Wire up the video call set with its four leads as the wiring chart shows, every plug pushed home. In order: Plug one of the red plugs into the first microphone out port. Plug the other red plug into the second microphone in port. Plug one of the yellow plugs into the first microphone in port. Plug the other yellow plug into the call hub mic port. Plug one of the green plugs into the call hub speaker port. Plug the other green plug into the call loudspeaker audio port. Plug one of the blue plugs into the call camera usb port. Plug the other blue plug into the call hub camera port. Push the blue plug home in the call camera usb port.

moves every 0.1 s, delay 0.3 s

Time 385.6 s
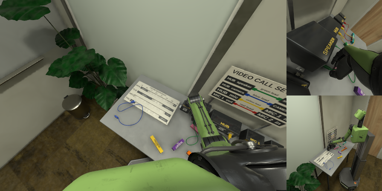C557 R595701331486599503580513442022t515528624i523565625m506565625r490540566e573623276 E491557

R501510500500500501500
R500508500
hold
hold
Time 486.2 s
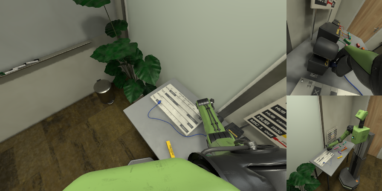C556 R614701321512599506553499415004t513543622i526566628m506557627r490543556e579621276 E491557

hold
R503499504500499500500
R503500503t506535480i494471488
R504500501500496501500t505525488i495476491m499485490r500500502
R504499499500494501500t502503498i499490495m500500496r500499505
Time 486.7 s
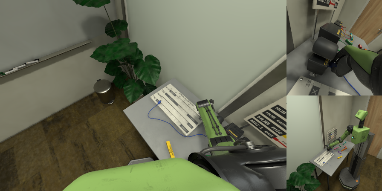C556 R613701320512599507555499417004t514542622i526565628m506556626r490543556e580622273 E491557

R503499499t501487502i502501498m500511499r500500507
R502499499501498500500t500485502i499502498m500513500r500499506
Rt500485502i499502499m500514501r500499505
R501498499t500493501i500501499m501511501r500498503
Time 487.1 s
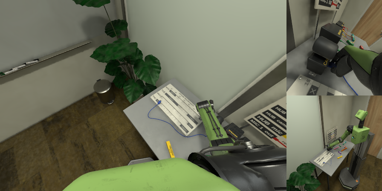C556 R613701319511599508559500420008t515538623i524565626m506556624r490542561e580622271 E491557

R498495499499500500500t500499500m501505500
R496489497499500499500m500499500
R492481493499499498500m500496500
R487475489499499497500t500501500
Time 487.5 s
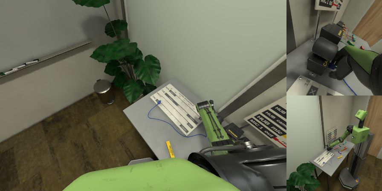C556 R613700319511599508560500420030t515525625i524568625m506571625r490540566e581622269 E491557

R482476486
R479482484
R483489487
R490495492
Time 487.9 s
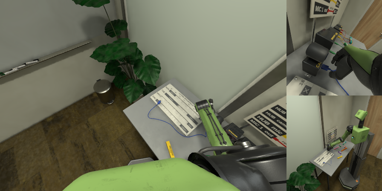C556 R608690315514599508561498421026t515526624i524568625m506567625r490540566e583623261 E491557

R495499497
hold
hold
hold
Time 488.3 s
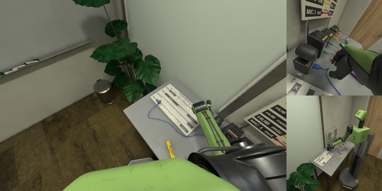C556 R603687311514599508561497421026t515526624i524568625m506567625r490540566e582624256 E491557

hold
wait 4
R497488498503496499500t500498500i500501500m500502500
R494478496505491499500
R489477492506489501500
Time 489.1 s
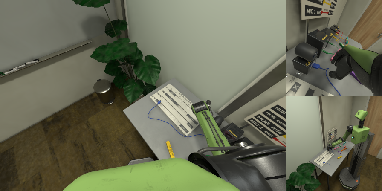C556 R603687311514599507561497421026t515526624i524568625m506567625r490540566e582624256 E491557

R485482491505490502500
R489490494503494502500
hold
R500501501500499500500
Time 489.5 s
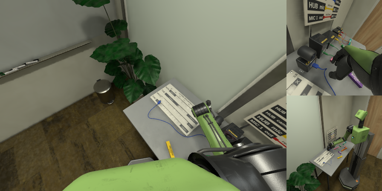C556 R598679308512598517571504430029t515525624i524569625m506569625r490540566e586622247 E491557

hold
hold
R499500499 B500500501
B500500507
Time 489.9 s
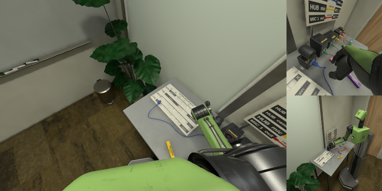C556 R598678308511598518573505432029t515524624i524569625m506569625r490540566e587622245 E491557

B500500518
B500500531
R499499501 B500500542
R499499501 B500500553
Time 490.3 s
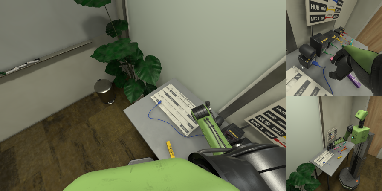C556 R597678308510598518573505432029t515524624i524569625m506569625r490540566e587622245 E491557

R499500501500500500500 B500500561
B500500568
B500500573
B500500577
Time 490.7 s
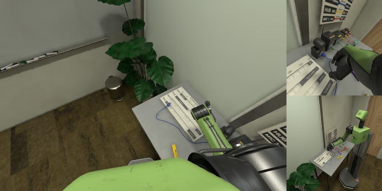C556 R597678308510598518573505432029t515524624i524569625m506569625r490540566e586622245 E491557

B500500577
B500500576
B500500572
B500500566
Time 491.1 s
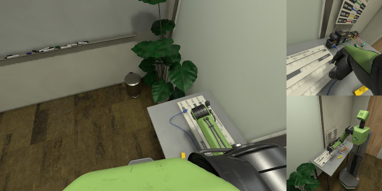C556 R597678308510598518573505432029t515524624i524569625m506569625r490540566e586622245 E491557

B500500558
B500500549
B500500539
B500500527
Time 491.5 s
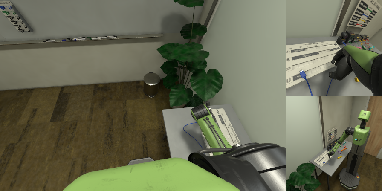C556 R597678308510598518573505432029t515524624i524569625m506569625r490540566e587622245 E491557

B500500514
R501500499 B503500499
B513500482
R500500500 B525499463
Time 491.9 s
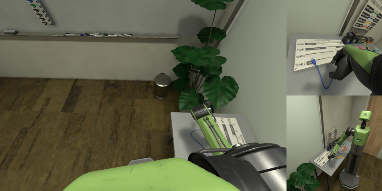C556 R597678308510598518573505432029t515524624i524569625m506569625r490540566e587622245 E491557

B536498448
R500501503 B542498441
B543498441
R501501500500501500500 B538498446
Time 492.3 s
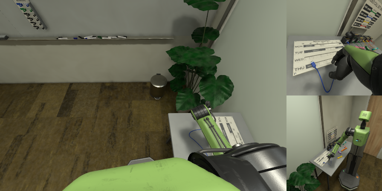C556 R598678308511598519573505432030t515524624i524569625m506569625r490540566e587622246 E491557

R501500498 B529499458
B516499478
R499498498
hold
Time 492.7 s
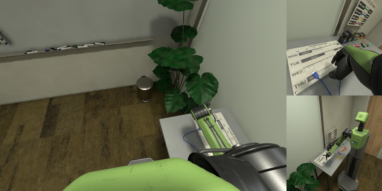C557 R598678307511598518573504431030t515524624i524569625m506569625r490540566e587622244 E491557

hold
R500500500
hold
hold
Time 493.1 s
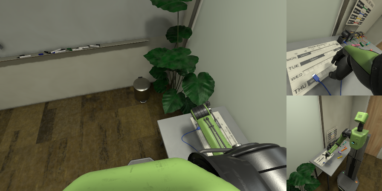C556 R598678308511598518573505431030t515524624i524569625m506569625r490540566e587622246 E491557

hold
hold
R496505489501504500500
R492511480501509499500
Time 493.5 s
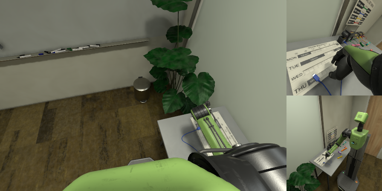C556 R598678308511598518573505431030t515524624i524569625m506569625r490540566e587622245 E491557

R492515479500511500500
R494516485498510500500
R496512492498507500500
R498507497498504500500
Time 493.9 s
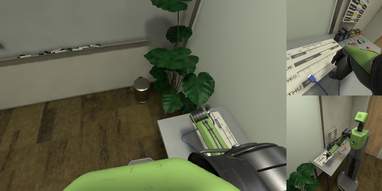C556 R595682301513598518565505424030t515524624i524569625m506569625r490540566e584623241 E491557

R499503499498502500500
R499501500499501500500
hold
hold
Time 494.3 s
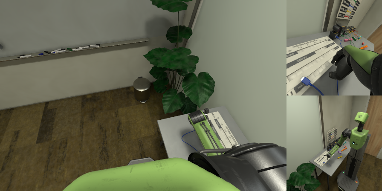C556 R594686299515598514559502419030t515524624i524569625m506569625r490540566e582625242 E491557

hold
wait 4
R501506519498501502500
R502512538496503503500
R502517544493506504500
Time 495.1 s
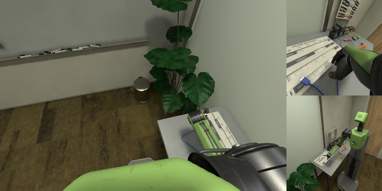C556 R594686299515598514559502419030t515524624i524569625m506569625r490540566e582625242 E491557

R502520539492507505500
R500516524495505504500
R500510510498502502500
R500505501500500501500
